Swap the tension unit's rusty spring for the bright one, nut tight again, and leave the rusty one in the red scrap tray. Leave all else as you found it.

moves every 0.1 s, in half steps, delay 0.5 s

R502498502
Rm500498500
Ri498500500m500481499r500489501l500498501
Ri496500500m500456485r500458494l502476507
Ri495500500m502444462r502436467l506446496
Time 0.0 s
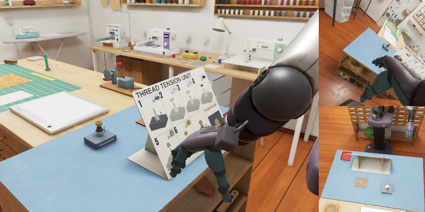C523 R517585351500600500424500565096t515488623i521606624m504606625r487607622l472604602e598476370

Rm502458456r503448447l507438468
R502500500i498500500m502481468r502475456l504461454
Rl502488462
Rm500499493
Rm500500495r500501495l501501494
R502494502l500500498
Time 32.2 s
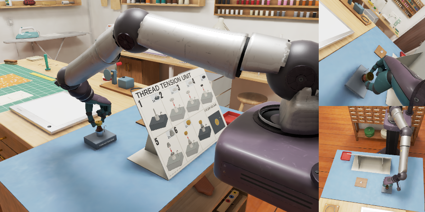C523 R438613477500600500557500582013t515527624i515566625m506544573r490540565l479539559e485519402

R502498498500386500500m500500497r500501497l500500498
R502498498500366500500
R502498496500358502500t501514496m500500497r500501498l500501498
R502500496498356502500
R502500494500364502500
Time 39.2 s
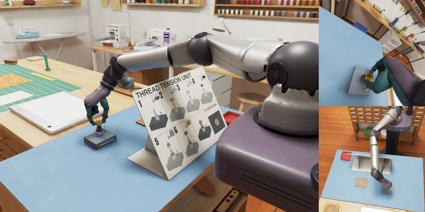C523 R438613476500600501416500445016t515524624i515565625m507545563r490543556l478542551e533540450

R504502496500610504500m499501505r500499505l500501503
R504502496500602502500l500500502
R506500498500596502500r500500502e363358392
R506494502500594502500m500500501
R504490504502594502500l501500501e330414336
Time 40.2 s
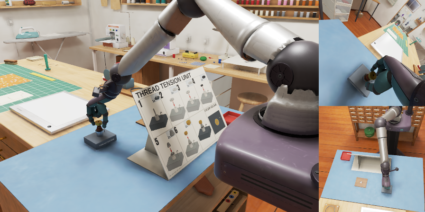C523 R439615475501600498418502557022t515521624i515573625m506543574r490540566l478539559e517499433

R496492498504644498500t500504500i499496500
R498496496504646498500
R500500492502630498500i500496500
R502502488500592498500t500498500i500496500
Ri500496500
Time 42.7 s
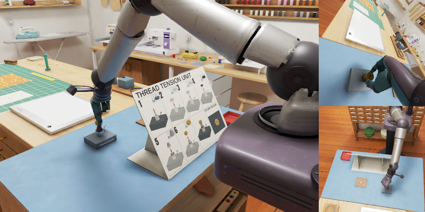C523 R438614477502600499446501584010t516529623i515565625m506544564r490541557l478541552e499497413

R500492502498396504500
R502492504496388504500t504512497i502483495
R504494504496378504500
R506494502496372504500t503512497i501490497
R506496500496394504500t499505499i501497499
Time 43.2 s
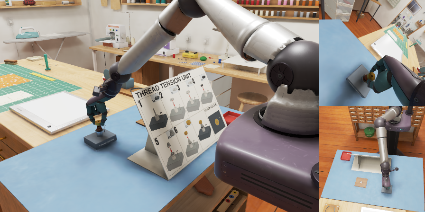C523 R438614476502600501405502532010t513529623i515564625m506545562r490543556l478542551e530508445

R506498498496426504500t496500500i501502500
R506498498496466502500t495497500i500504500
R506498496498502500500t496496499i500505500
R504498498500548498500t499495500i500508500m500499505r500498504l501498502
R504498498500588498500t501497500i500506500m500499506l500499502
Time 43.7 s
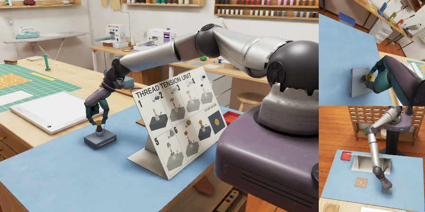C523 R438613476501600501410501457012t518526624i515562625m506545562r490543556l478542551e536537451

R504498498500610500500t502499500m500500506r500498507l500498505e556404516
R504500496500616502500t501501500i499501500m500500506r500500504
R504502494500612502500m500500506r500500502
R504502496500604502500r500500502l501500502
R504500498500598502500
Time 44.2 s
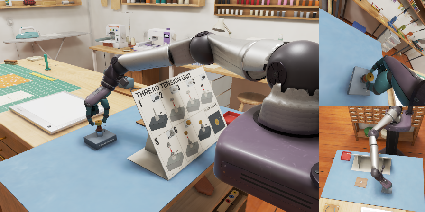C523 R438613476501600500408501461022t513521624i516571625m506544566r490541559l478540553e537536452

R504496502500594502500l501500502e344370368
R504492504502594502500r500500502l500500502e328400341
R502488506504596502500e327438325
R500486506504600502500e337474318
R498484506504614502500r500499501e351510320
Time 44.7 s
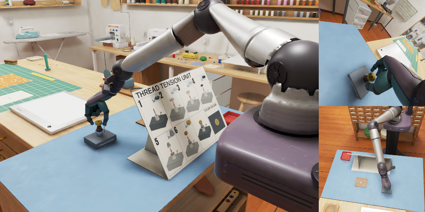C523 R438614475502600499405502532021t514522624i515572625m506544574r490541564l479539557e531509446

R498486506504628502500e374540339
R498488502506638500500e399564373
R496492500506644498500t500504500i500496500
R498496496504646498500
R500498494502640498500i500496500
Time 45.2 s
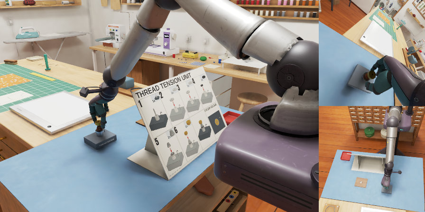C523 R439614476501600498444502583021t514522624i515573625m506544574r490541566l479539559e501497415

R502500490500604498500t501499500i500496500
Rt501498500i500496500
R504502490498528498500i500496500
Ri500496500
R504500496t500502500i500498500
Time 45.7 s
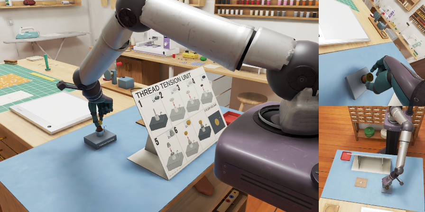C523 R438613477499600500532500595017t514524624i515569625m506544574r490540566l479539559e486511399

Rt500508499i501492498m500500499r500501498l500500499
Rt501514497i502486496m500500497r500500497l500500497
Rt501516496i502483494l501500497
R502500498500492500500i502484495m500500497r500500497
R500498500500456500500t501514497i503483495m500500497r500500497l501501498
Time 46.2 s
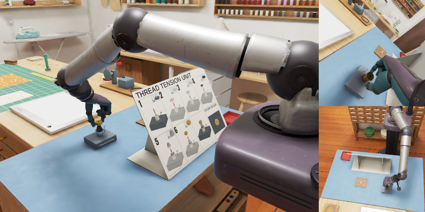C523 R438613476500600500557500582018t515522624i515566626m506544574r490540566l479539559e485519401

R500498500500414500500m500500497l500500498
R500498498500380500500m500500497r499500497l500500498
R502498498500362500500t501511497i501487496m500500497l500500498
R502500496500356500500t502514496i502485495m500500497r500500497l500501498
R502500494498356500500t502515496i502485495m500500497r500501497l500501498
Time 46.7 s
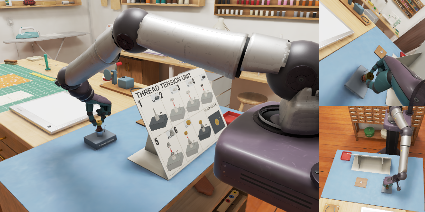C523 R439613477500600500553500585011t515528623i515564625m507544570r491540562l479540556e485518400

R502500494500368502500t501515496m500500497l500501498
R502502494500382502500t500514496i502484495m500501498
R502502494500392504500
R500500494498400504500t500512497m500501499r500502499l500501499e677542685
R500498496498402504500
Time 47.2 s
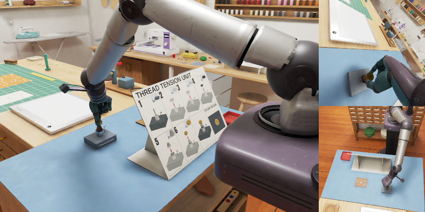C523 R438613477501600499471501596011t516528624i516564625m507544565r490540558l479541553e492500404

R500494498498404504500
R502492500498400504500
R502492504498394504500
R504492504498384504500t505513496
R504492504496372504500
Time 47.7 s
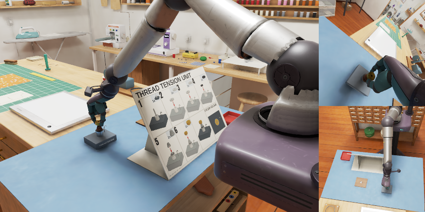C523 R438614476502600500414502551010t514530623i515565626m507545563r490542556l478542551e520500435

R506494502496378504500t501509498i501492498
R506496500496406504500t497502500i500500499
R506496498496444502500t495499500i500503500
R504496498496480500500t495497499i500505500
R504498498498520500500t498495499i500508500m500500502r500499502l500499501
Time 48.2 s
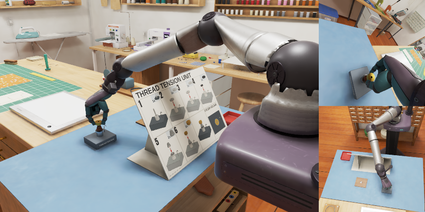C523 R438613476502600502402502482012t517527624i515562625m507545562r490543556l478542551e540530453

R504500498500564500500t500494500i500507500m500499507r500499504l500498504
R504500500500598500500t501497500m500498507l501497504
R504500496500614500500t501500500m500499508r500499506l501498505
R504500496500616502500t501501500m499500505l501500503
R504500494500610502500m499500504r500499505l500500503
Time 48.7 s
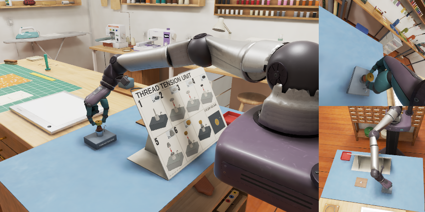C523 R438613476500600500415500447018t514523624i515568625m507545563r490542556l478542551e533540450

R506500496500602502500r500500502l500500503
R506498500500596502500r500500502l500500502
R506494504500594502500e340384360
R504490506502594502500l500500501
R502488506504596502500e333454324
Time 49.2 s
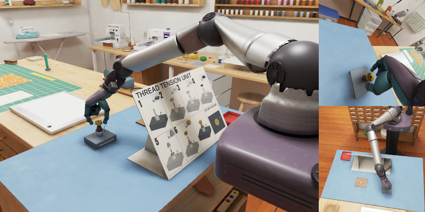C523 R438614476502600500401502512022t515521624i515573625m506543573r490541564l479540557e538519451

R498486506504604502500
R496486506506618502500
R496486504506632500500
R496490502504642500500
R498492498504646498500t500504500i500496500
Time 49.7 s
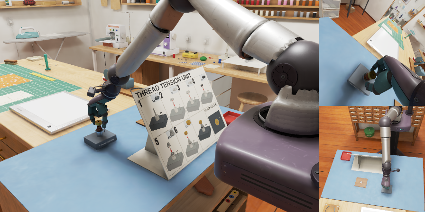C523 R439615475501600498427502568022t515521624i515573625m506543574r490541566l478539559e510497426

R500496496502648498500
R500500492502628498500i500496500
R502502490500586498500t500498500i500496500
R502502488500546498500i499496500
Ri499496500
